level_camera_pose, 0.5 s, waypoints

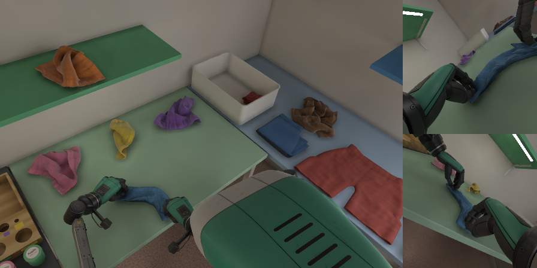R -29 991 538, -27 89 35, -55 -45 71, 0, tips 16 43 122, 20 57 124, 4 54 124, -13 53 122, -28 55 110. L -206 995 620, 27 86 43, -44 51 -74, 0, tips 15 -40 123, 21 -53 125, 4 -53 125, -13 -49 122, -28 -50 109. Base. Camera 1015, 6 72 69, 100 -9 0
R493748384473589535445455571000t500500500i500500500m500500500r500500500l500500500 L448749405527586543456551426000t500500500i500500500m500500500r500500500l500500500 B500500500

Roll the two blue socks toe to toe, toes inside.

R492748385493599510439488579000t500500501i500497500m500499499r500499500l500499500 Lt500502501
